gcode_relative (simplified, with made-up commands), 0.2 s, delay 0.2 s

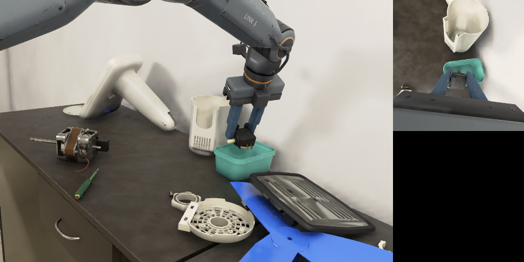R 833 -431 118, 43 10 -90, 42 -90 10, 47. Camera -81 -346 413, 95 3 -31, 5 -100 8

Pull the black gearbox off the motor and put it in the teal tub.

G91 G1 X11.8 Y-4.0 Z-22.2 A0.1 B0.4 C0.8 S36.9
